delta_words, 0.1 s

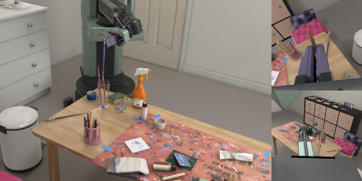R -109 465 1362, -71 28 -65, -65 9 75, 5. Base. Camera 1225, 3 46 89, 100 -6 0

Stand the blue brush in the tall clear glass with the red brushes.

R down 6 tipaway 0 close 5 B500500500
